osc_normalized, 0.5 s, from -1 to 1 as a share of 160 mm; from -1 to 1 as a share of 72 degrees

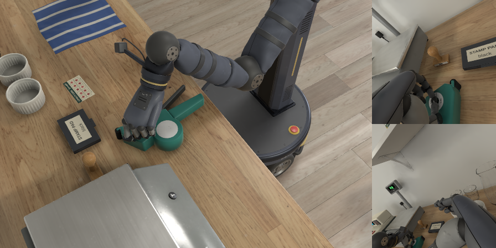R 553 -54 271, 7 95 -29, 99 -5 10, 96, tips 15 -12 123, 21 106 124, 4 106 125, -13 107 122, -28 104 102. L 642 306 39, 0 0 -100, -87 -49 0, 3, tips 18 -34 106, 18 -60 108, 7 -44 63, -10 -41 57, -22 -42 52. Camera 820 854 857, -28 -51 -81, -85 52 -3

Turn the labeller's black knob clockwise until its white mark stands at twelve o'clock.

[0.000, 0.000, 0.000, 0.000, 0.000, 0.000, -1.00, 0.000, 0.000, 0.000, 0.000, 0.000, 0.000, 0.000, 0.000, 0.000, 0.000, 0.000, 0.000, 0.000, 0.000, 0.000, 0.010, -0.013, -0.001, 0.005, 0.001, -0.730, 1.00, 0.000, 0.000, 0.000, 0.000, 0.000, 0.000, 0.000, 0.000, 0.000, -0.006, -0.009, -0.007, -0.003, -0.004, -0.010]
